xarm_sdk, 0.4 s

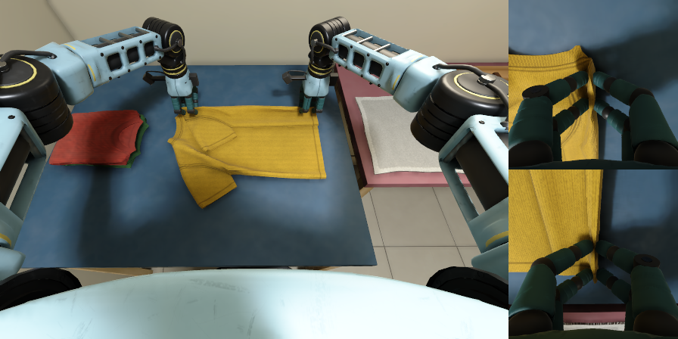R 611 -166 786, 0 0 -100, 100 0 0, 1, tips 20 -7 129, 19 10 130, -19 10 128, -19 -7 127. L 612 197 785, 0 0 -100, 100 0 0, 2, tips 18 6 129, 19 -12 129, -19 -11 129, -19 6 129. Base. Head 0 62. Camera 120 0 1308, 47 0 -88, 0 -100 0
right.set_servo_cartesian([611.2, -166.1, 785.6, -180.0, -0.1, 90.0])
right.set_gripper_position(4)
right.move_thumb(19.7, -7.1, 129.4)
right.move_index(18.6, 9.6, 129.9)
right.move_middle(-18.6, 10.1, 128.0)
right.move_ring(-18.6, -7.0, 127.5)
left.set_servo_cartesian([611.9, 197.4, 785.5, 179.8, 0.2, 90.1])
left.set_gripper_position(14)
left.move_thumb(18.2, 5.5, 129.1)
left.move_index(18.6, -12.5, 129.3)
left.move_middle(-18.6, -11.4, 129.0)
left.move_ring(-18.6, 6.0, 129.0)
base.move(0.0, 0.0, 0.0)
head.move(-0.1, 61.7)

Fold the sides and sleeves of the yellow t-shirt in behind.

right.set_servo_cartesian([618.1, -165.8, 785.6, -180.0, -0.1, 90.1])
right.set_gripper_position(269)
right.move_thumb(18.5, -25.1, 130.8)
right.move_index(18.6, 25.2, 130.9)
right.move_middle(-18.6, 25.3, 131.3)
right.move_ring(-18.6, -25.4, 130.9)
left.set_servo_cartesian([619.0, 197.6, 785.1, 179.8, 0.2, 90.1])
left.set_gripper_position(268)
left.move_thumb(18.7, 25.3, 130.5)
left.move_index(18.6, -25.2, 131.1)
left.move_middle(-18.6, -25.4, 130.9)
left.move_ring(-18.6, 25.5, 131.2)
